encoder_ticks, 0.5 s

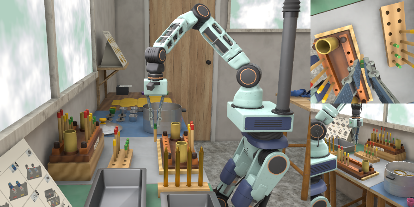R joints 23 40 60 106 -41 58 -36, 469 171 184, 1 0 -100, 100 1 1, 10. Torso joints 386. Base. Camera 490 1442 541, -2 -98 -21, -100 2 0
2310,2501,2728,3258,1582,2709,1634,10,386,0,0,2048

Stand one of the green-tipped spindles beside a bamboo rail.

2609,2334,2892,3484,1688,2632,1524,0,386,0,0,2048
